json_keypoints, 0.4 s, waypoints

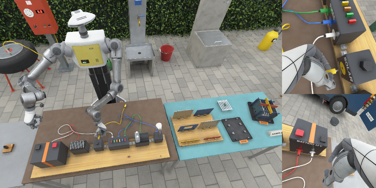R 597 -404 1075, -15 8 -99, 88 -45 -17, 12, tips 16 31 122, 18 70 124, 7 47 80, -11 43 71. L 683 -5 856, 52 -51 -69, 3 -79 61, 0, tips 18 -38 122, 20 -60 123, 7 -49 67, -11 -47 60. Base. Camera 1229 276 2114, -60 10 -79, 16 99 1
{"right": {"points": [615.6, -413.9, 1192.9, 583.5, -397.4, 1077.4, 611.2, -411.5, 1072.0], "thumb": [16.4, 30.8, 122.3], "index": [18.2, 70.3, 123.8], "middle": [7.0, 46.8, 79.8], "ring": [-10.7, 43.3, 71.0]}, "left": {"points": [621.2, 56.2, 938.5, 683.5, -13.0, 862.2, 682.8, 3.0, 849.7], "thumb": [17.7, -38.0, 121.6], "index": [19.7, -60.3, 122.8], "middle": [7.1, -48.8, 67.1], "ring": [-10.9, -46.8, 59.7]}, "base": [0.0, 0.0, 0.000]}

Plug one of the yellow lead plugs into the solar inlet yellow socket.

{"right": {"points": [615.7, -413.7, 1192.8, 583.3, -397.3, 1077.3, 611.4, -411.6, 1071.9], "thumb": [16.0, 31.0, 122.3], "index": [18.2, 70.1, 123.8], "middle": [6.2, 46.9, 79.9], "ring": [-10.7, 43.3, 71.1]}, "left": {"points": [621.2, 56.7, 938.3, 683.4, -12.6, 861.9, 682.7, 3.2, 849.7], "thumb": [18.7, -52.0, 115.6], "index": [21.7, -48.3, 116.8], "middle": [7.1, -49.1, 67.3], "ring": [-10.9, -47.4, 59.6]}, "base": [0.1, 0.0, 0.000]}
